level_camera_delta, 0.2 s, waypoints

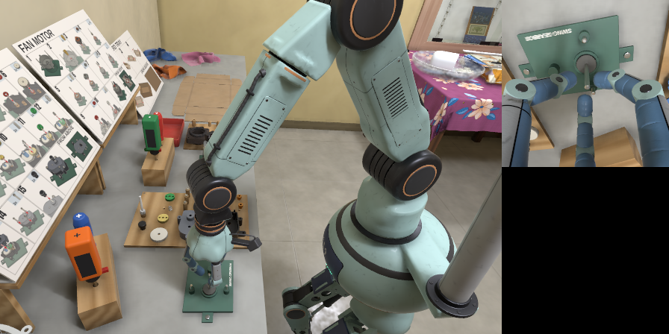R -45 602 409, -1 100 -1, -61 -1 -79, 22, tips 0 -19 146, 16 9 146, -17 9 146. Base. Camera 671, 5 60 80, 100 -8 0

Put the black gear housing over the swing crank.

R500487500t500499500i500500500m500500500 B500500500
